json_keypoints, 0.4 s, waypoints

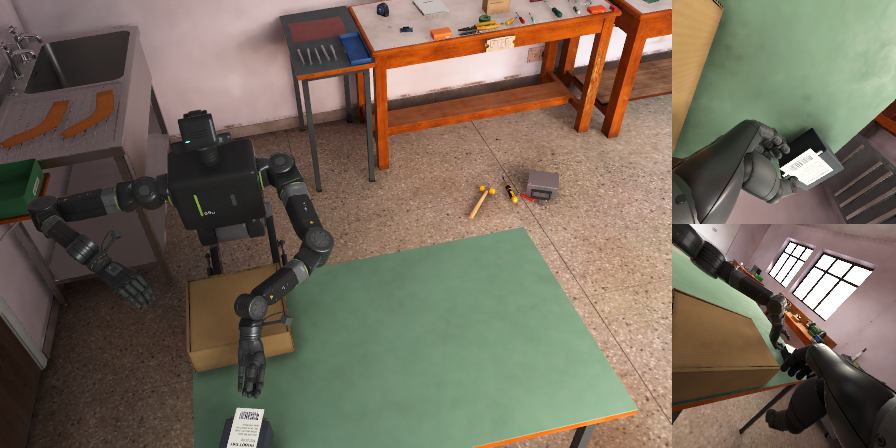R 429 -243 191, 27 31 -91, 60 69 41, 60, tips 15 9 124, 21 84 125, 4 84 125, -13 85 121, -27 87 109. L 754 43 103, 95 -27 -18, 18 -5 98, 35, tips 15 -22 125, 21 -72 125, 4 -72 125, -13 -73 121, -27 -75 109. Base. Camera 1657 236 1499, -73 7 -68, 17 98 -8
{"right": {"points": [396.5, -280.4, 299.9, 405.2, -270.1, 174.2, 452.9, -215.5, 207.2], "thumb": [15.2, 9.4, 124.1], "index": [20.8, 83.9, 125.3], "middle": [3.8, 84.2, 125.1], "ring": [-12.8, 85.4, 121.3], "little": [-27.5, 86.8, 109.3]}, "left": {"points": [640.8, 75.7, 124.9, 759.1, 41.8, 130.2, 749.4, 44.7, 75.6], "thumb": [15.2, -21.7, 124.6], "index": [21.3, -72.1, 125.5], "middle": [3.6, -72.3, 125.3], "ring": [-12.5, -72.9, 121.4], "little": [-27.4, -75.1, 109.3]}, "base": [0.0, 0.0, 0.000]}

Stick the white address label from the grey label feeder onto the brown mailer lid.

{"right": {"points": [396.6, -280.5, 299.7, 405.1, -270.2, 173.9, 453.0, -215.5, 207.0], "thumb": [15.3, 9.1, 124.1], "index": [20.8, 84.0, 125.3], "middle": [3.7, 84.9, 124.8], "ring": [-12.8, 84.8, 121.3], "little": [-27.3, 87.3, 109.5]}, "left": {"points": [653.3, 72.9, 95.6, 771.3, 39.5, 107.4, 764.3, 41.6, 52.3], "thumb": [15.3, -21.4, 124.8], "index": [21.3, -71.9, 125.6], "middle": [3.6, -72.1, 125.4], "ring": [-12.6, -72.5, 121.5], "little": [-27.5, -75.2, 109.3]}, "base": [0.1, 0.0, 0.000]}
